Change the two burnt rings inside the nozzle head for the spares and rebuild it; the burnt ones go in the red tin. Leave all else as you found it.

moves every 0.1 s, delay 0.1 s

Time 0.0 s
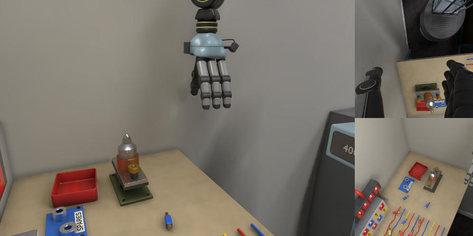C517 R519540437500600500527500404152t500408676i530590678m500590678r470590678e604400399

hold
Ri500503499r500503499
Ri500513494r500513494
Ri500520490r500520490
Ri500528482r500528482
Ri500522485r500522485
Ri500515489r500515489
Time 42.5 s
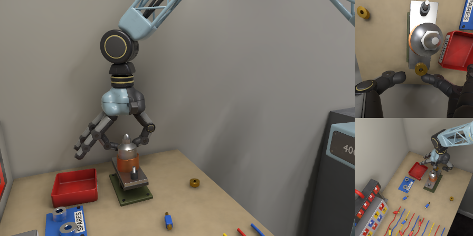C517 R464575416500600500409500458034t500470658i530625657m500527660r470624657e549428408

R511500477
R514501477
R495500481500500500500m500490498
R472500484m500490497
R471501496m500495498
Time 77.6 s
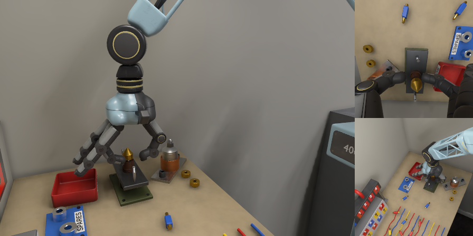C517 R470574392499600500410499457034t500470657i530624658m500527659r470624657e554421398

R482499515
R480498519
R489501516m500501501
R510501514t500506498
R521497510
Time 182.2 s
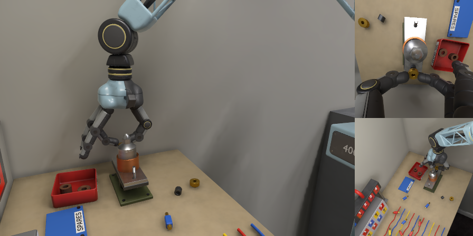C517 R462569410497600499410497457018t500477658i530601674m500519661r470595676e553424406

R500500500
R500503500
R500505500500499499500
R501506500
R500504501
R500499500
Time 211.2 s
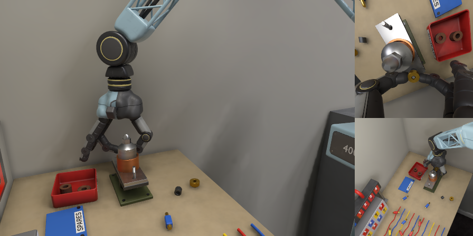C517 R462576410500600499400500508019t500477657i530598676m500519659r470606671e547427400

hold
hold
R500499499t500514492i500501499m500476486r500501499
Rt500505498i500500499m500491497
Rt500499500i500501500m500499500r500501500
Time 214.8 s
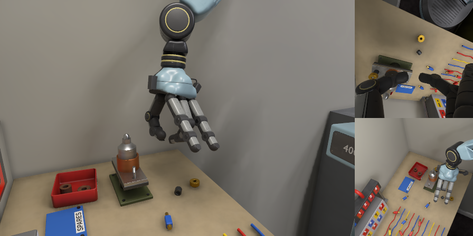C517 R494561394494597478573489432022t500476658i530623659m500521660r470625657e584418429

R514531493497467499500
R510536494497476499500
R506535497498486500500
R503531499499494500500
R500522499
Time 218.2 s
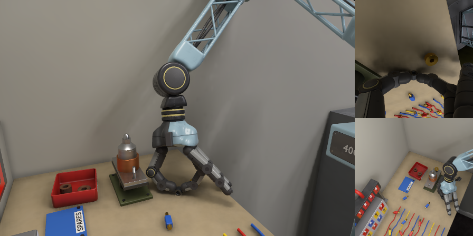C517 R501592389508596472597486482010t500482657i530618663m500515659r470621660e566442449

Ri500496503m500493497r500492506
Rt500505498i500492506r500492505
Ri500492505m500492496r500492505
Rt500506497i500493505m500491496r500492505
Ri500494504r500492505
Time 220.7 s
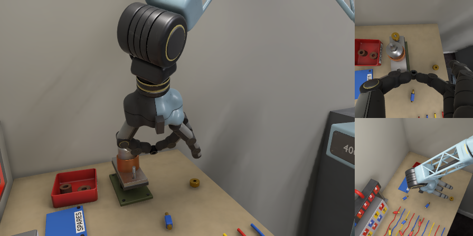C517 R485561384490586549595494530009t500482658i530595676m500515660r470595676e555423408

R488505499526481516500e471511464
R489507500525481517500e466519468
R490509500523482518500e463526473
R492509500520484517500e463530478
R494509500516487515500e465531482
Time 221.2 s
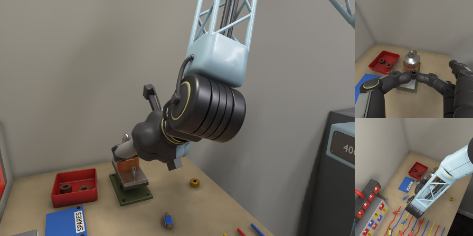C517 R478563384450551570581499559009t500482658i530595676m500515660r470595676e541429391

R496508500512490512500e471528486
R497507500508493509500e478522491
R498505501505496505500
R498503501i500499500m500492496r500499500
R499502500t500504498m500495497
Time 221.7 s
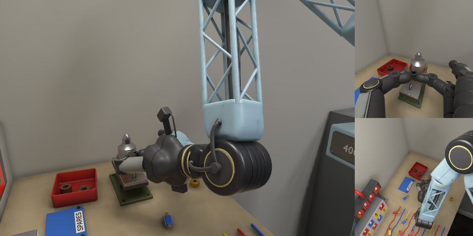C517 R475566383431527567570501571009t500482658i530595676m500515660r470595676e528441385

R500501500t500503498i500503499m500496498r500502499
Ri500505498r500505498
Ri500506497r500506497
Ri500505498r500505497
hold
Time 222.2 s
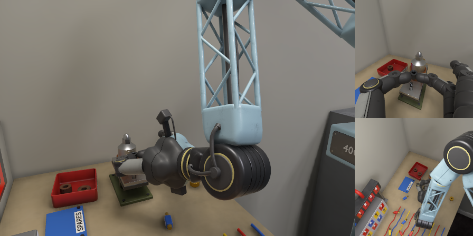C517 R475567383431526567570501571009t500482658i530598674m500515660r470598675e527442384

hold
R500503498499500500500
R500505496
R500506495
R500506497i500501499m500495498r500501500
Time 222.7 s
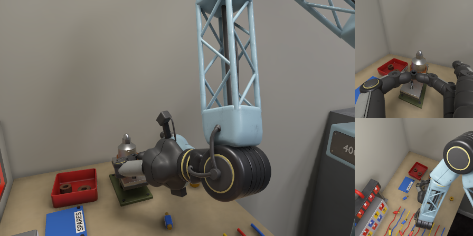C517 R475568383431527567570502571009t500482658i530602673m500515660r470601673e527443384

R500504499
hold
hold
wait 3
R501501499
R501503499
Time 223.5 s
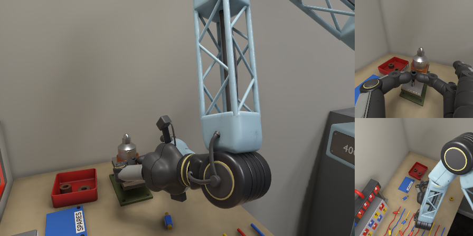C517 R475570382431527567570502571009t500482658i530603672m500515660r470602673e525445383

R500505499
R500506500
R500506500
R500506500
R500505500e496507503
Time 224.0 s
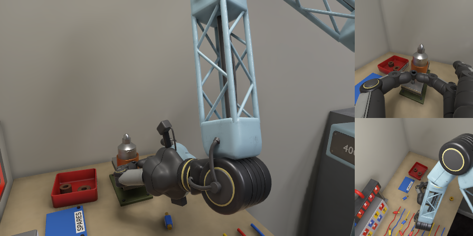C517 R475572382431527567570502571009t500482658i530603672m500515660r470602673e523447383

R500505500
R500505500
R500506500
R500506500
R500506500
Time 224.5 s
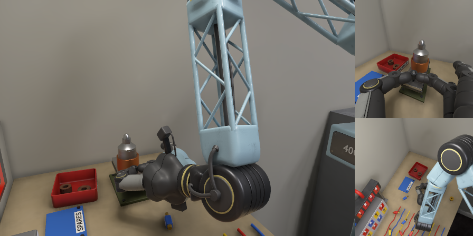C517 R475575382431527567570502571009t500482658i530603672m500515660r470602673e521450383

R500504500
hold
R500500500
hold
Rt500502499
Rt500501500m500498499
Rt500499500m500501500
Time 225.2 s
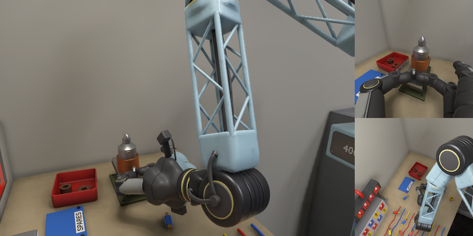C517 R475577382431527567570502571009t500482658i530603672m500515660r470602673e520452383

hold
hold
Rt500498500m500502500
Rt500496500i500509495m500504500r500509495
Ri500514491m500504500r500515491
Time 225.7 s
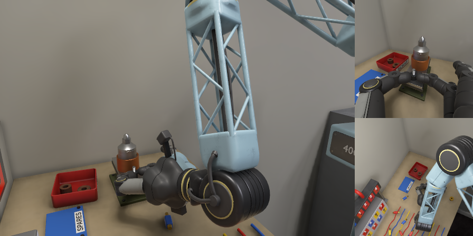C517 R475577382431527567570502571011t500481658i530603672m500516660r470602673e520452383

Ri500516489r500517488
Ri500513490m500502500r500513490
Ri500509493r500509493
Ri500506495r500506495
hold
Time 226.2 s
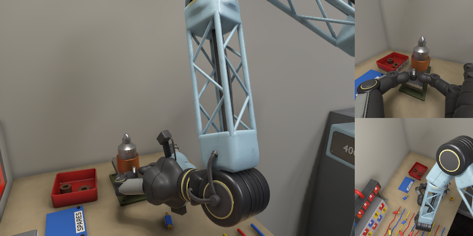C517 R475577382431527567570502571019t500478658i530621660m500520660r470621660e520452383

hold
R503495497499501501500t500498500m500502500
R506490495498502502500t500497500m500503500
R510486493495507503500e506491500
R512485493492513505500e506491502
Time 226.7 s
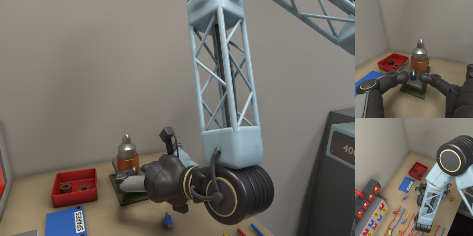C517 R477574380432527568572504570023t500476658i530624657m500522660r470624657e521450382

R514485494489518508500e507491504
R516485495487522510500t500499500e508491506
R519485498484525511500e510489510
R520486501482528512500e513486514
R521489505481531513500e515486519
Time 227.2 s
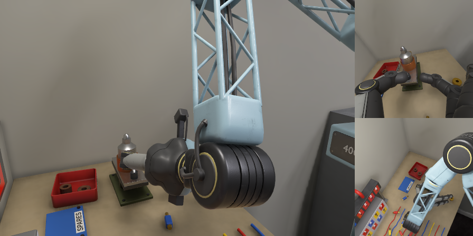C517 R485566378455536582589530535025t500475658i530624657m500523661r470624657e526445385

R522491507479533514500e519485525
R523494511478535515500e523483531
R523496514477536515500e528481535
R520499516478536515500e531482537
R518501516479534514500e534482538
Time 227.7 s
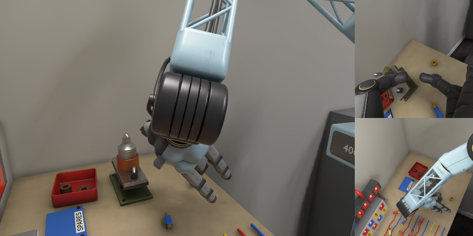C517 R498564383493562578577553465025t500475658i530625657m500523661r470624657e536436399

R517505517479532514500e536484538
R515507517480531514500e540481531
R514509517480531513500e544472512
R513510516479532513500e546465493
R512512515479532514500e543466486
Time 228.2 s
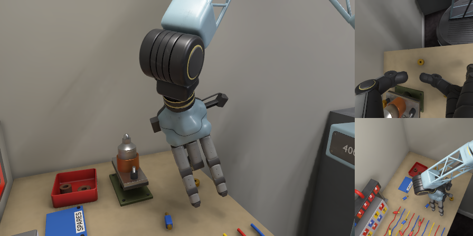C517 R506568392512587548528543414025t500474658i530625657m500523661r470624657e555425413

R509514515480531514500e537478497
R507516515481529513500
R506517513483526512500
R505518510485522511500
R504518507487519509500
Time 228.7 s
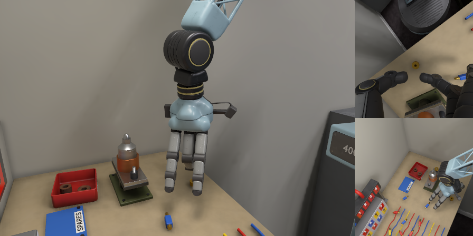C517 R511576398506599511472512405025t500474658i530625657m500523661r470624657e573415415

R503517505490514507500
R502515503494508504500
R501511501497504502500
R500506500
hold
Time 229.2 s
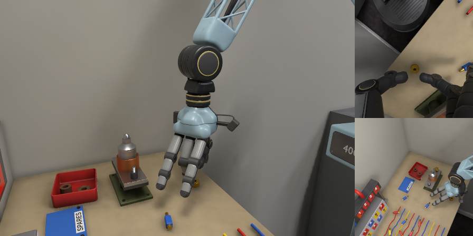C517 R512583399499600498455497411025t500474658i530625657m500523661r470624657e575418422

hold
R498505499500499500500
R498510498
R498515498
R499516498501499500500
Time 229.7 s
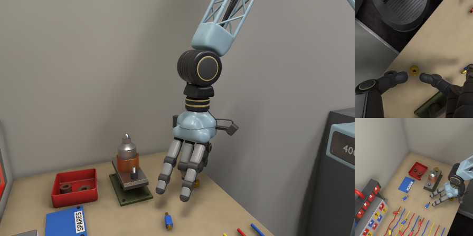C517 R511586398499600497455497411025t500474658i530625657m500523661r470624657e573420423

R499513499
R499508499
R500503500
R501501500
hold
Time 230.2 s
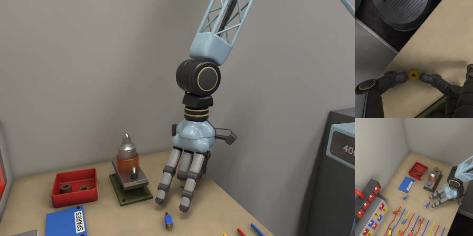C517 R511591398499600498456498410025t500474658i530625657m500523661r470624657e567422423

Rt500502500m500498500
Rt500505500m500494500
hold
Rt500500499m500499499
Rt500502498i500498502m500495496r500498502
Rt500506496i500493506m500489493r500493506
Rt500508496m500486493
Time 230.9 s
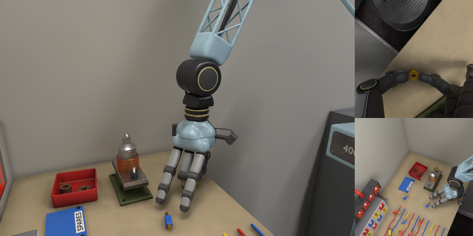C517 R511591398499600498456498410021t500476658i530624657m500521660r470624657e567422423

Rt500506498i500492506m500492497r500492506
Rt500504498i500492506m500494498r500492506
R500499500i500492506r500492506
R500497500t500502499i500492505m500497499r500493505
Ri500497502r500497502
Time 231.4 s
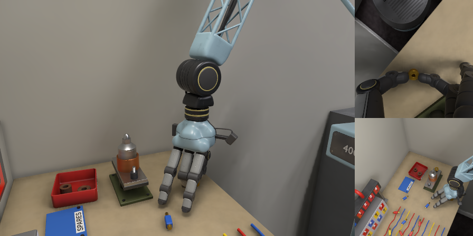C517 R511591398499600498456498410019t500477657i530613666m500519659r470613666e568422423

Rt500503499m500495499r500500499
Rt500504498m500494498r500501499
Rr500500499
R500498500t500506498i500498501m500492497r500498501
R500491500i500497502r500497502
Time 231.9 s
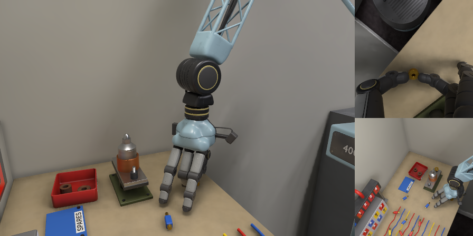C517 R511590398499600498456498410019t500477657i530610668m500519660r470610668e568422422

R499481500499501500500i500496502m500491496r500497502e516493504
R495466498499503500500t500507497i500496502m500489495r500496503e526487501
R487454495499507500500t500508496i500496502m500488494r500496503e528482492
R473453490500514500500i500496502m500487494r500495503e516485484
R460460485500521500500t500509496i500496502r500495502
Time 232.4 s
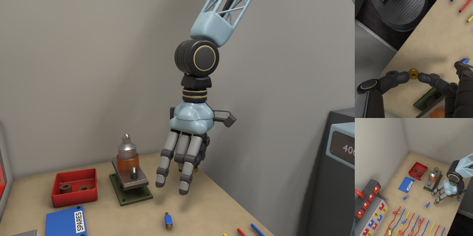C517 R508577397498600497452497412018t500478658i530605671m500519661r470605671e578416421

R451472483499524499500i500495503m500486493r500496502
R449479483499525499500t500510495i500495503m500485492r500496502
R453486484500524500500i500495503r500496502
R459491486500522501500
R467498488500517501500i500497501r500496502
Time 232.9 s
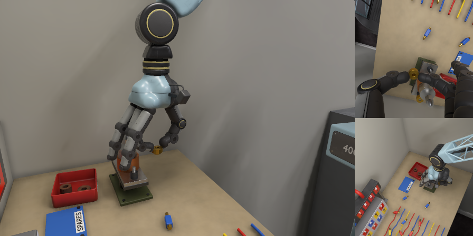C517 R485563389499600498420498440018t500478658i530598675m500519661r470599674e570416412

R475504492500512501500e480510497
R485508495500507501500
R493508498500504500500
hold
R500502500500500501500
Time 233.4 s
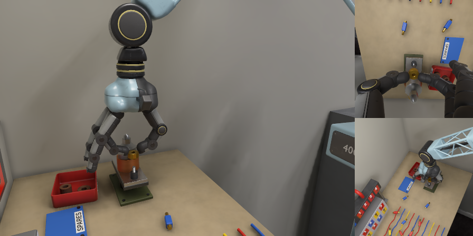C517 R473565385498600499409498458018t500478658i530595676m500519661r470595676e561420410

hold
hold
hold
hold
R501500498
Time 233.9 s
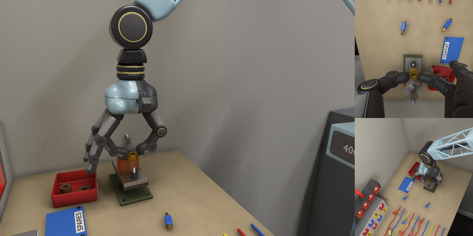C517 R473565385497600499409497458018t500478658i530595676m500519661r470595676e561420410

R502502496500499499500
R502503495
R501504497
R501505498
R501506499
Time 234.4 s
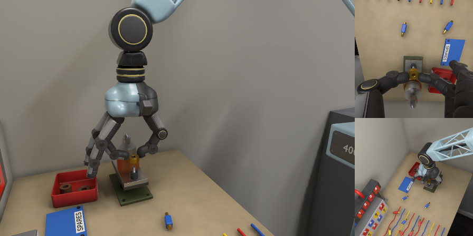C517 R474567384498600499410498457018t500478658i530595676m500519661r470595676e560421410

R500506500
R500505500
R500505500
R500505500
R500506500
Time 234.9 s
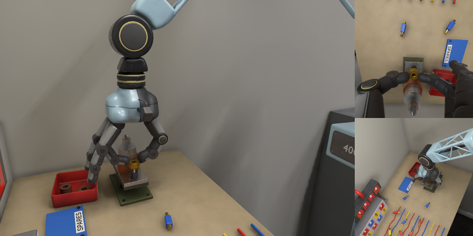C517 R474570383498600499410498457018t500478658i530595676m500519661r470595676e558422410

R500505500
R500503500
R500500500
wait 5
R500499500t500506497i500499500m500489495
Rt500501499i500499500m500497499
R501499500500500501500t500499500i500501500m500501500
Ri500501500
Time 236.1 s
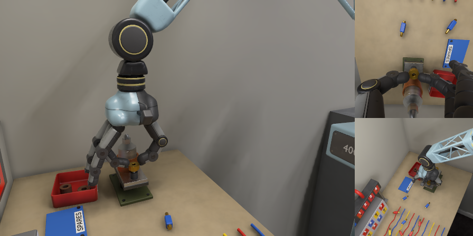C517 R474571383498600499410498457018t500478658i530594676m500519661r470595676e557422410

Rt500498500m500502500
Rm500502500
Rt500496500i500508496m500504500r500508496
Rt500493500i500516491m500507499r500517491
Ri500517490r500517490
R499500501i500516490r500516489
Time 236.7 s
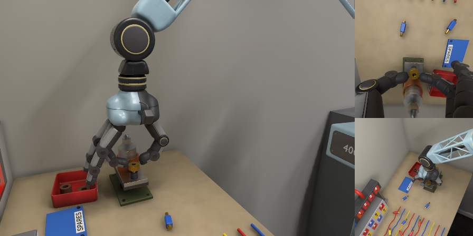C517 R474571383497600499410497457026t500474658i530602673m500524661r470602673e558422410

R498503504501500498500t500498500i500513491r500514489
R497506508502500497500i500511492r500512491
R495510510i500507494
R494511509500500499500i500504496r500504497
R489507503
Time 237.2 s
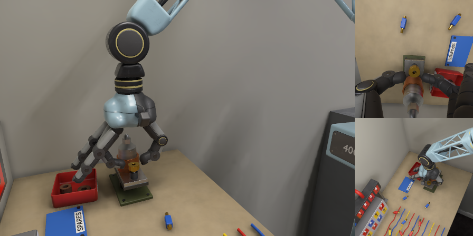C517 R473573386500600500410500457035t500470658i530623658m500528660r470624658e555424410

R483502496
R492500488i500503497
R504500484i500503497
R509500477i500503497
R507500471t500503499i500503497
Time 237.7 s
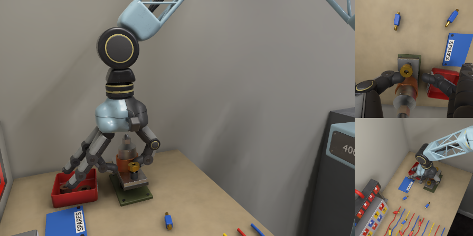C517 R469575385501600500410501457037t500468659i530619662m500528660r470625657e551427410

R517500485t500507498i500503497
R531500506t500510497e519487501
R524499521t500505498e517492510
R503499523t500501500e506501513
R492501525t500499500i500506495e500505513
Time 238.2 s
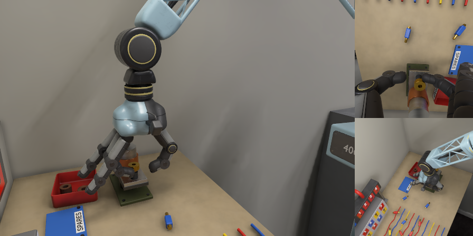C517 R480575382500600500410500457037t500471657i530616665m500532661r470625657e556422408

R494501526m500492498e500505512
R484500511t500499500m500489497e491510507
R468500491i500505496m500490497e480515499
R475501480i500505496m500497499e482510492
R497500479i500505496m500501500e494500489
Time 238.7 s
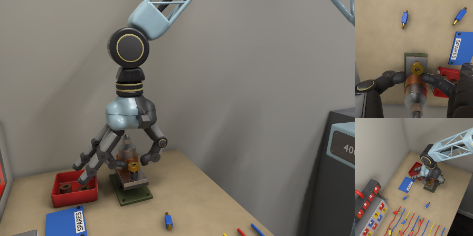C517 R471575388500600500410500457032t500471658i530619662m500526659r470625657e553427412

R509498477i500504496e500495488
R507500471i500503497m500502501
R517501484t500506499
R530500506t500509498
R524499522
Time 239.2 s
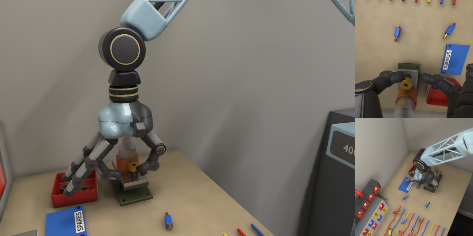C517 R473575378500600500410500457037t500467659i530624657m500527660r470625657e552425407

R503499524t500501499
R492502525t500499500
R494502526m500492497
R484500511m500490497e491510509
R469500491m500491497e480515501
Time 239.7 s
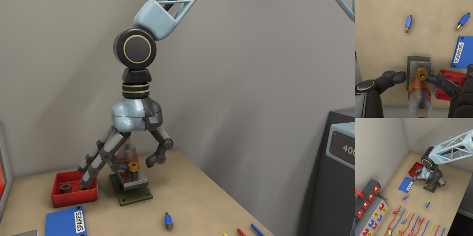C517 R476575389500600500410500457039t500471658i530625657m500533662r470625657e556424411

R475500480m500498499e483510493
R497500479m500501501e494500490
R508498477m500502501e500495488
R508500472t500503499e499495486
R517501484t500506498e508490491
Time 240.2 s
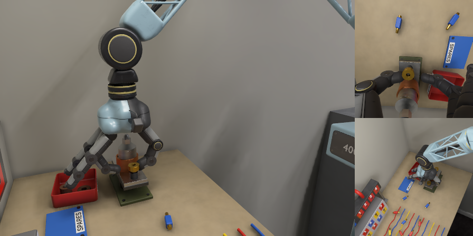C517 R471575383501600500410501457038t500465660i530625657m500526660r470625657e551427409

R531500505t500509497e519486499
R524499521e516491508
R502499524t500501500e506501512
R491501525e500505513
R494502526m500492497e501505512
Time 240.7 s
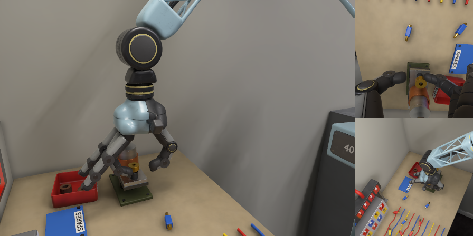C517 R478575383500600500410500456040t500471657i530625657m500534662r470625657e556423409

R484500511m500490497e491509507
R469500491m500491497e480514499
R475500480m500498500e483509492
R497501479m500501501e494500489
R508499477m500502501e500495488
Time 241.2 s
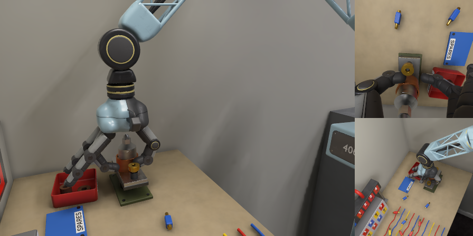C517 R468576385501600500410501457032t500470658i530625657m500525659r470625657e551428411

R508500472e499495486
R517500484t500506498e508490491
R530500505t500509497e519486499
R524500521t500505498e516491507
R503499524t500501500e506500512
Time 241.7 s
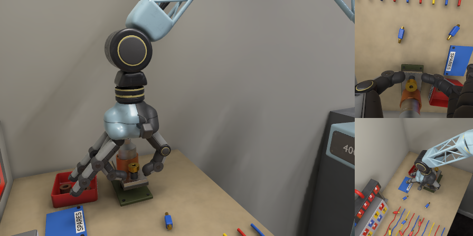C517 R477576379500600500410500457034t500469658i530625657m500527660r470625657e554423407

R492501525e501505513
R494501527m500492498e501506513
R484500512m500490497e492510507
R469500491m500490497e480514499
R475501479m500498499e482509492
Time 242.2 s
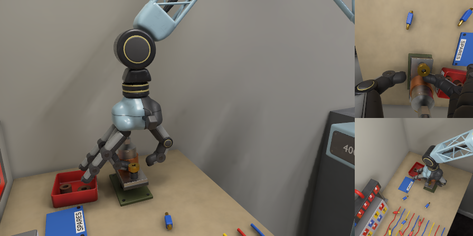C517 R475575390500600500410500457035t500471658i530625657m500528660r470625657e555425412

R497500479m500501501e494500489
R508498477e500495488
R505500471m500502501e498496486
R499500476t500506498e496498489
Rt500510497m500501500
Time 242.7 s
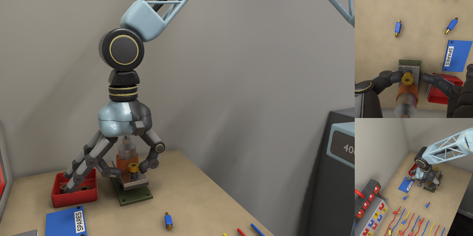C517 R471576379501600500410501457041t500463660i530625657m500527660r470625657e551426408

Rt500510496
Rt500509496
R498499502
Rt500507497
hold
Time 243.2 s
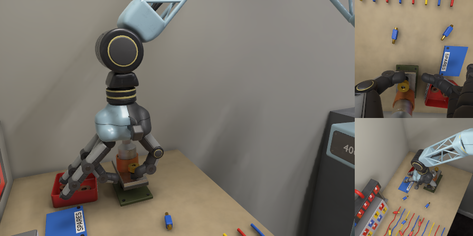C517 R471576376500600500410500457035t500470658i530625657m500527660r470625657e550426406

R503499505t500506497
R520499513
R530499521
R518499524t500501500
R498500523t500496502
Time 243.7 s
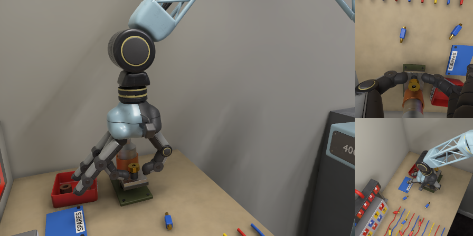C517 R478576380500600500410500457029t500475655i530625657m500528660r470625657e555423407

R493501526t500495502m500494498
R493501523m500491497
R479500504t500497501m500490497e487512506
R468500486m500492497e479515498
R482501480m500499500e486507492
